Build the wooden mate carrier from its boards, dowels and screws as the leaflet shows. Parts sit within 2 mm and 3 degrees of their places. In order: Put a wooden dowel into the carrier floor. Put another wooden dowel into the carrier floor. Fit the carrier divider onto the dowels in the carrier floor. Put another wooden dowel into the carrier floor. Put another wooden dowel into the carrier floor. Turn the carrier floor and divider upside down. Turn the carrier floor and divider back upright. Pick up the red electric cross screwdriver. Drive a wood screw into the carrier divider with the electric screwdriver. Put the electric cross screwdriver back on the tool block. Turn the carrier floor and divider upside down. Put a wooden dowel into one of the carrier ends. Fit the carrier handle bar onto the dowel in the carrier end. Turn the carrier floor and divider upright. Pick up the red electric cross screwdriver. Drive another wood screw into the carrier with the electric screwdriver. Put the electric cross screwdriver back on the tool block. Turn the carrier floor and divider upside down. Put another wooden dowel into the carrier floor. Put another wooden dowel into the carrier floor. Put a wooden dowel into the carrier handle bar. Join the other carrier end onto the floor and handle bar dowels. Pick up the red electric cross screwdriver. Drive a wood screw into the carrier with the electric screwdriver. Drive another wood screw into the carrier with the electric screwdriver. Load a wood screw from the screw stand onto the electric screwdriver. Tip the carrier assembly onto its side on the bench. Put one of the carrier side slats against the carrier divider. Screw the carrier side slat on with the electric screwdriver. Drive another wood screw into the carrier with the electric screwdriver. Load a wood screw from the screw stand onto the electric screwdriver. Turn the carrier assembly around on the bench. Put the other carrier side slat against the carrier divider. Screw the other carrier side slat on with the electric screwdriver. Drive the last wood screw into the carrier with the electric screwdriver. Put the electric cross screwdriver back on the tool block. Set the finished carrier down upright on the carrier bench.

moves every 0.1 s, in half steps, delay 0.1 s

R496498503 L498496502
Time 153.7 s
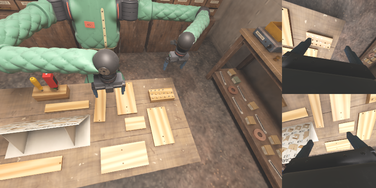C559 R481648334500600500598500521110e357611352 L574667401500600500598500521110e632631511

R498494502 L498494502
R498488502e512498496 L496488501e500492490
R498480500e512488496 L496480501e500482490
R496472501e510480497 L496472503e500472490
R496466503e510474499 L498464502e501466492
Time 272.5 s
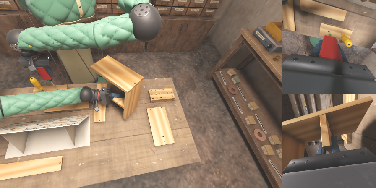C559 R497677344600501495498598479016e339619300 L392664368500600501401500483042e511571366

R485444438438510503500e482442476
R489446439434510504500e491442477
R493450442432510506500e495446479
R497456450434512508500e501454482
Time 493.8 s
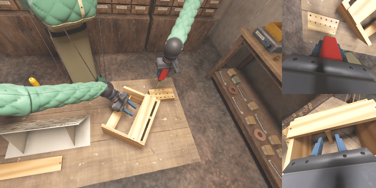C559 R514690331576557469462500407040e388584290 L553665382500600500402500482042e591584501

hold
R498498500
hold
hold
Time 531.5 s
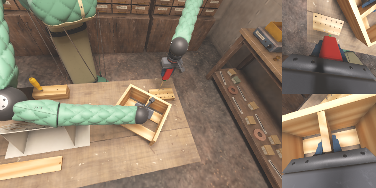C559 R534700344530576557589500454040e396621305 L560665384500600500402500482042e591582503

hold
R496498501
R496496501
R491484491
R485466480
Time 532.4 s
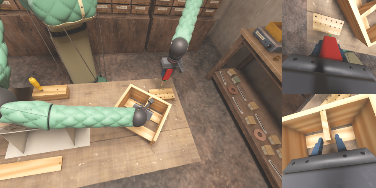C559 R530689336530577557589500454040e388612299 L560665384500600500402500482042e591582503

R434454427487480494540
R416464412481470493540e452462477
R401478408476462491529e448466479
R398484412476460491500e449466481
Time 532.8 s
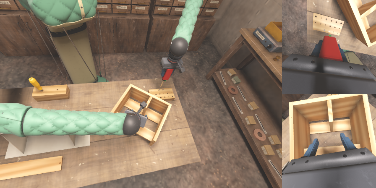C559 R516681319525581552594491468089e376604294 L560665384500600500402500482042e591582504

R390492413476458491500
R390496415477456493500
R389500422479454495500e450478491
R388504426479452495500e450478493
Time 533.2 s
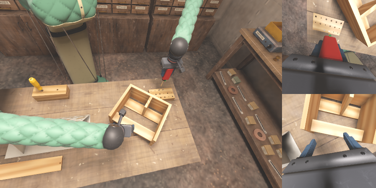C559 R494679302516588544598482501090e361598291 L560665384500600500402500482042e591582504

R388508430479452495500e451480495
R385512432481450497500e449482498
R383514435482450499500e451484499
R381516437482450499500e448488502
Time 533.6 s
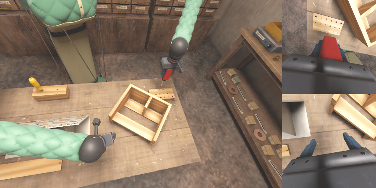C559 R471682287505593535591482537090e346593290 L560665384500600500402500482042e591582504

R384518445484450500500e452488503
R381522445486448502500e454486503
R379524449488446504500e454488505
R380526453489446506500e455490507
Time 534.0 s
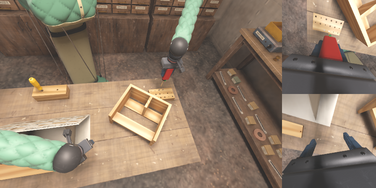C559 R447686275494597524571487569090e332589291 L560665384500600500402500482042e591582504

R382528457489446506500e457492509
R383530461491446507500e457494510
R383532465493446509500e463496510
R382534469494446511500e459496512
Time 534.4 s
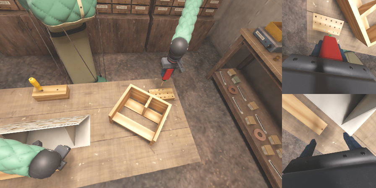C559 R423693266482598513540495591090e320586293 L560665384500600500402500482042e591582504

R383538475494446511500e463496512 L498496502
R388540482496448513500
R401540489498452512500
R418536494498460512500
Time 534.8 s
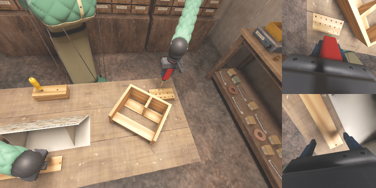C559 R400701261472596501503500600090e310585297 L560665384500600500402501482042e591582504

R443532498500472510500
R466532503499484506500
R486532502
R494530503500498500500
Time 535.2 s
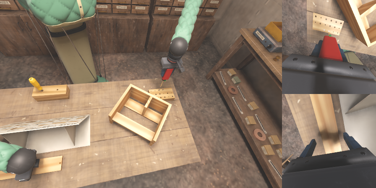C559 R389709260467594495485500599090e308587298 L560665384500600501402501482042e591582504

R500516502
hold
hold
R498496502
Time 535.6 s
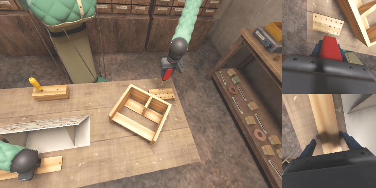C559 R389712260467594495485500599090e308588298 L560665384500600501402501482042e591582504

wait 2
R500498502
R501498504
R501496504
hold
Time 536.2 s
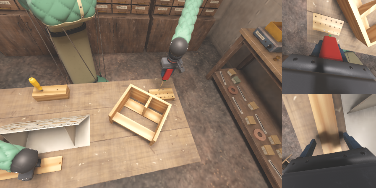C559 R389712260467594495485500599090e308588298 L560665384500600501402501482042e591582504

hold
hold
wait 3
R500508502e527506490
R500520500e527514492
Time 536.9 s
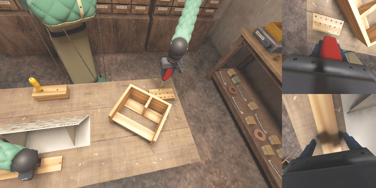C559 R389713260467594495485500599090e309588298 L560665384500600501402501482042e591582504

R500526500498500502500e529520494
R498524500e529520494
R498514502
hold
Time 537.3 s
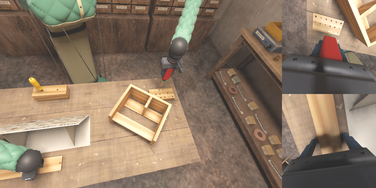C559 R389718260466594495485500599090e312590297 L560665384500600501402501482042e591582504

hold
hold
R500496502500500500460
R500496500500500500460
R500498500500500500460
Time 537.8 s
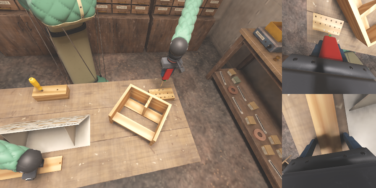C559 R389718260466594495485500599084e312590297 L560665384500600500402501482042e591582504

R498498502500500500460
R498498502500500500490
R498498502500500500490
R498498502500500500490
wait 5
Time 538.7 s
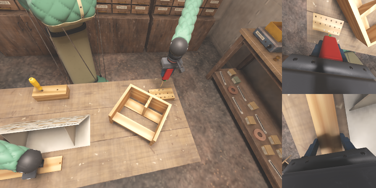C559 R389718260466594495485500599069e312590297 L560665384500600501402501482042e591582504

hold
hold
hold
hold
L500496502
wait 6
L499514504
L499534506
L499540504
L500528502498500500500
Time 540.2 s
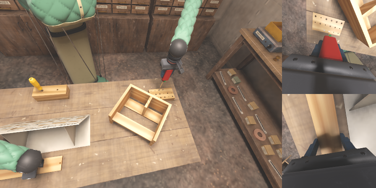C559 R389718260466594495485500599069e312590297 L560670384500600501402500482042e591585503

L500512502
hold
hold
hold
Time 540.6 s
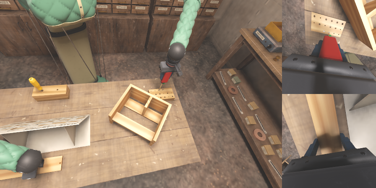C559 R389718260466594495485500599069e312590297 L561673384500600500402500482042e590586504

L498498500
L498500500
L496502501
L498504502
L498504502
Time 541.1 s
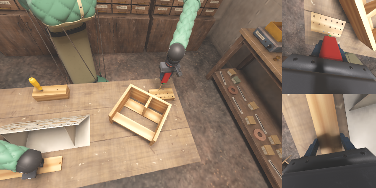C559 R389718260466594495485500599069e312590297 L560674384500600500402500482042e590586503

L500506502
L498508502
L499510504
L501510504
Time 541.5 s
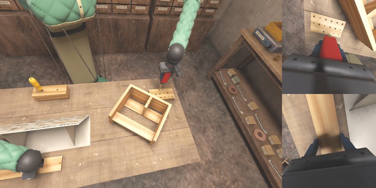C559 R389718260466594495485500599069e312590297 L560674384501600500402501482042e590586503

hold
hold
hold
hold
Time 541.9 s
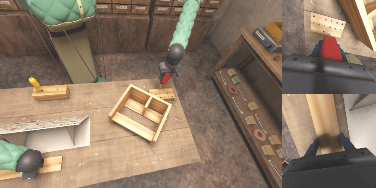C559 R389718260466594495485500599069e312590297 L560674384500600500402500482042e590586503

hold
hold
hold
R500482502
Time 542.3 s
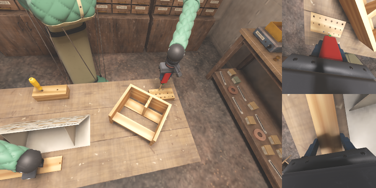C559 R389718260466594495485500599069e312590297 L560674384500600500402500482042e590586503

R502466502
R514458500
R532458499
R565452502 L499508504
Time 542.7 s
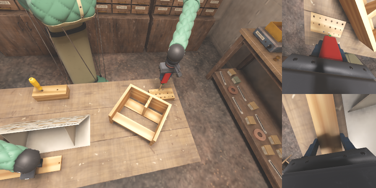C559 R391713260466594495485500599069e312588297 L560674384500600500402500482042e590586503

R596446506500498500500
R619442512500492498500e587496471
R626444519502484498500e591494472
R629442527503474495500e589496476
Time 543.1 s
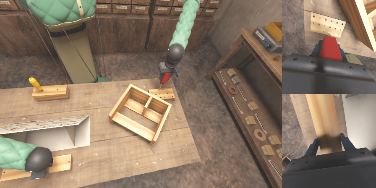C559 R411703261467594494482500598069e325586292 L560674384500600500402500482042e590587503

R629446535505466495500e590494478
R621448538505458493500e586490481
R618452543507452493500
R612454544507450493500
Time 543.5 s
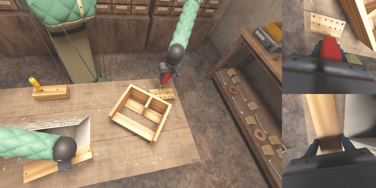C559 R437692268473596489456498590069e340584289 L560674384500600500402500482042e590587503

R608460548505450493500
R607462551505446493500e580492492
R603462555505444493500e582490494
R602462560503442493500e578492496
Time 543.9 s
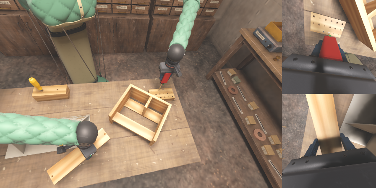C559 R459685278482597485426497567069e354581287 L560674384500600500402500482042e590586503

R598466562501442494500e577494499
R594466563501440494500e579492500
R591470565501440494500e577494503
R587474570499438496500e576496505
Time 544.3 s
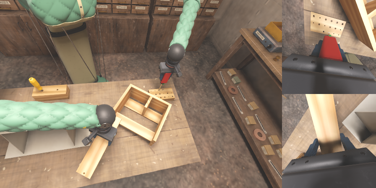C559 R480678291493598481405499531069e368579287 L560674384500600500402500482042e590586503

R586474572499438494500e572492505
R584474574497438494500
R580478575497438494500
R577480579495438495500
